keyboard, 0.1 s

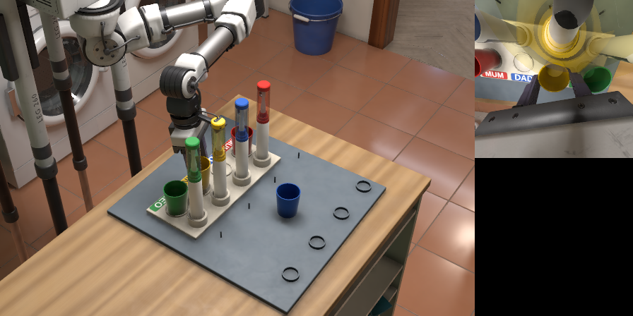R -97 1045 1174, 15 99 -4, -29 0 -96, 54. Base. Camera 1151, 0 66 75, 100 1 0

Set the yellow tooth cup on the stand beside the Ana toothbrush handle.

> d1 f5 s1 x2
